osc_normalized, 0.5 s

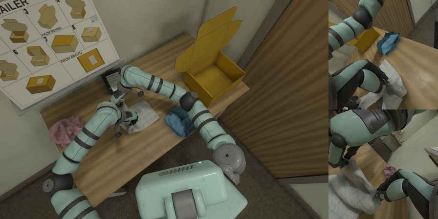R 618 -41 121, 0 4 -100, 6 100 4, 0, tips 13 32 105, 17 42 105, 5 41 105. L 502 -38 121, 0 17 -99, 1 98 17, 0, tips 12 -36 103, 16 -49 105, 3 -47 105. Base. Camera 196 24 897, 32 -28 -91, -60 -80 3

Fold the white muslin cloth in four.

[-0.007, -0.272, -0.064, -0.030, -0.002, -0.001, 1.00, 0.000, 0.000, 0.000, 0.000, 0.000, 0.000, 0.000, 0.000, 0.000, -0.006, -0.281, -0.065, 0.073, 0.002, -0.001, 1.00, 0.000, 0.000, 0.000, 0.000, 0.000, 0.000, 0.000, 0.000, 0.000, 0.000, 0.000, 0.000]
